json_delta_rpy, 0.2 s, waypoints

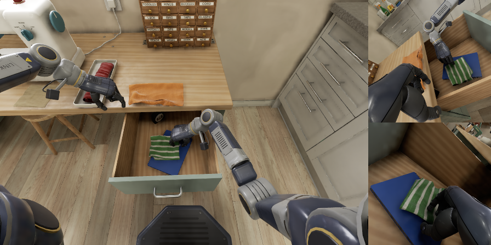R 462 29 43, 0 11 -99, 1 99 11, 16, tips 15 25 124, 15 69 125, 7 43 74, -10 40 66, -22 39 60. L 510 270 269, 1 -5 -100, -16 99 -5, 35, tips 15 -12 124, 15 -82 125, 7 -44 74, -10 -40 66, -21 -39 59. Base. Head 0 55. Camera 105 1 744, 57 0 -82, 0 -100 0

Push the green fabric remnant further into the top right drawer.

{"right": {"position": {"x": 0.9, "y": 0.6, "z": -2.7}, "thumb": {"thumb_x": 0.1, "thumb_y": -0.3, "thumb_z": 0.0}, "index": {"index_x": -0.2, "index_y": 0.3, "index_z": 0.0}, "middle": {"middle_x": 0.0, "middle_y": 0.0, "middle_z": 0.1}, "ring": {"ring_x": 0.0, "ring_y": -0.1, "ring_z": -0.8}, "little": {"little_x": 0.6, "little_y": 0.0, "little_z": -0.8}}, "left": {"thumb": {"thumb_x": -0.2, "thumb_y": -0.1, "thumb_z": 0.0}, "index": {"index_x": 0.0, "index_y": -0.4, "index_z": 0.0}, "middle": {"middle_x": 0.0, "middle_y": 0.0, "middle_z": -0.8}, "ring": {"ring_x": 0.0, "ring_y": 0.1, "ring_z": 0.0}, "little": {"little_x": -0.6, "little_y": -0.2, "little_z": -0.9}}}
